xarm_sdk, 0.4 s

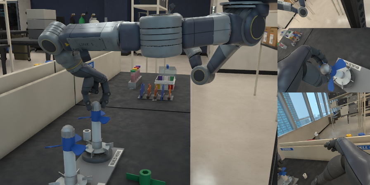R 535 -88 365, -2 85 -52, 94 19 27, 96, tips 15 -12 123, 21 106 124, 4 106 125, -13 107 122, -28 104 102. L 471 374 183, 0 0 -100, 36 93 0, 28, tips 14 -24 124, 24 -68 125, 6 -67 125, -10 -41 59, -22 -40 54. Base. Camera 15 1046 438, 40 -88 -26, -91 -42 1
right.set_servo_cartesian([535.4, -88.1, 365.4, 152.5, -53.9, 124.5])
right.set_gripper_position(850)
right.move_thumb(14.9, -12.0, 123.1)
right.move_index(21.1, 105.6, 124.2)
right.move_middle(3.9, 106.3, 125.3)
right.move_ring(-12.6, 106.7, 121.6)
right.move_little(-28.1, 104.4, 102.2)
left.set_servo_cartesian([471.4, 373.5, 182.6, -179.8, 0.0, 158.7])
left.set_gripper_position(247)
left.move_thumb(13.7, -24.5, 124.4)
left.move_index(24.0, -67.9, 125.1)
left.move_middle(5.7, -66.9, 125.2)
left.move_ring(-10.0, -41.3, 59.1)
left.move_little(-21.7, -40.0, 54.0)
base.move(0.0, 0.0, 0.0)

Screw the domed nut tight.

right.set_servo_cartesian([535.2, -87.7, 365.5, 152.4, -53.9, 124.6])
left.set_servo_cartesian([471.7, 374.6, 182.4, -179.8, -0.2, 187.7])
left.set_gripper_position(344)
left.move_thumb(14.7, -19.4, 124.4)
left.move_index(24.0, -72.9, 125.1)
left.move_middle(5.7, -73.9, 125.2)
left.move_ring(-9.9, -40.3, 64.2)
left.move_little(-21.8, -40.0, 57.1)
